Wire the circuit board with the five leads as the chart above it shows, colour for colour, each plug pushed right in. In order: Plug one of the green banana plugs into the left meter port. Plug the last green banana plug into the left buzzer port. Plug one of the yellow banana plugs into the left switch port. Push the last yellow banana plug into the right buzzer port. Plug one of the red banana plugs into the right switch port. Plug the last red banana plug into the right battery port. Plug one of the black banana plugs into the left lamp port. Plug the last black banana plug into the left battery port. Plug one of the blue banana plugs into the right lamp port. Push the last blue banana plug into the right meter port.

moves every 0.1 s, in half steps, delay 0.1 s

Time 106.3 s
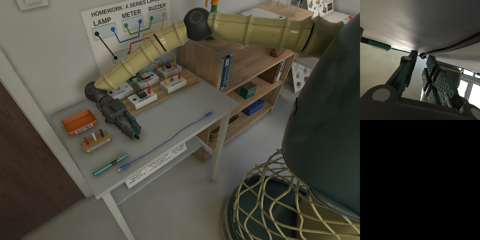C545 R456654386571536440565499576016e517579452

hold
R499500498
R498476501501500504500
R498448507506502508500
R497428520515504516500
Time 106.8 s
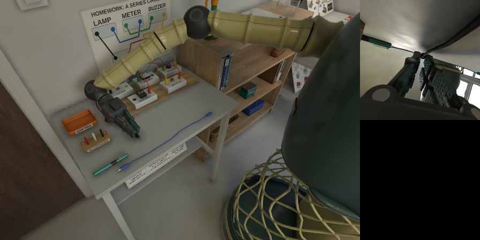C545 R455651386571537440565500576011e517577453

R501428527521506524500e526392541
R499434536526508531500
R501440537531510534500
R501444537535512536500
R501446534537512535500
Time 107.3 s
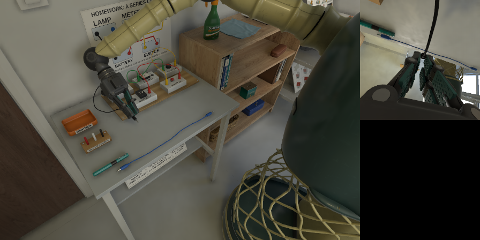C545 R456634394553567447570500571011e525547462

R501448534535512533500
R501448534537510532500e556378485
R501450532540510533500e555382470
R502454529540512533500
R500464530540516530500
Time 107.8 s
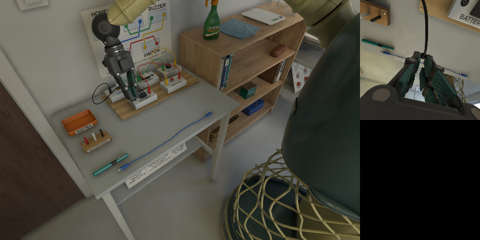C545 R456621404523593472577500563011e540514460

R498476534538518527500
R495492536538522524500
R493504540537528522500
R491516542536532518500
R490524543536534515500
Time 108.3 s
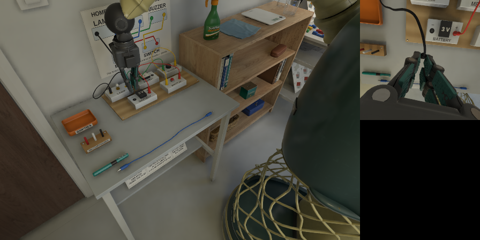C545 R455617413499600500588501548011e550490439

R485530544534534512500e481498376
R485530539533532510500e475514398
R487524532528526507500e476520435
R490518523521518504500e479520466
R496510511511510502500
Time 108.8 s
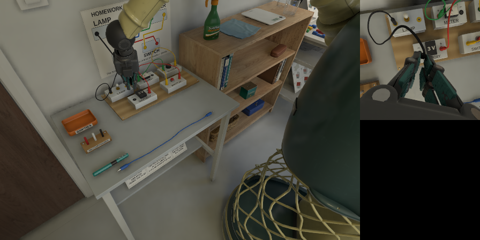C545 R452624425493594532598500519011e546490413

hold
R499500498
hold
hold
R500522500e490510517
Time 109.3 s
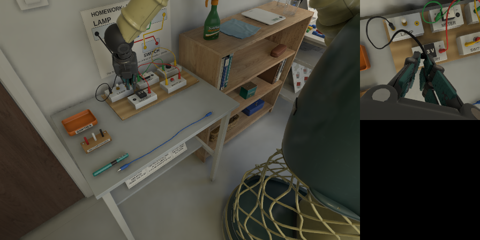C545 R451624426494593536599500517011e544491411

R501540502e482522529
R500554503e476528518
R498556501498500501500e476530505
R500550500e478528511
R500542500e481526525
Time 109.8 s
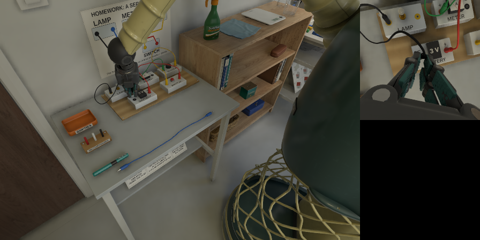C545 R451636426494593535599500517011e539497415

R500524503e489514521
Re496506508
R500498497
hold
hold
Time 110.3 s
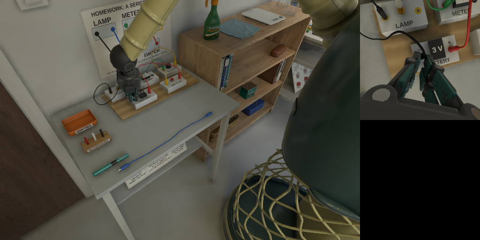C545 R451641426493593535599501517011e537501418

hold
R503500500
R503502500
R500508500
R500510500
